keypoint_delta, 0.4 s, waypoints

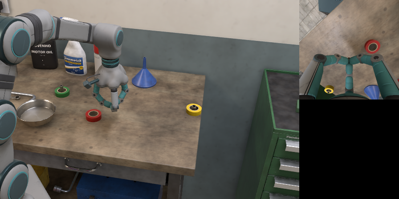R -115 777 1105, 1 100 -1, -25 1 97, 4, tips 0 -13 161, 10 5 161, -10 6 161. Camera 1771, 2 56 83, 100 -3 0

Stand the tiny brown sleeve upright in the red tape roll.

R430506552496501506499501497t500510492i485493487m513491488
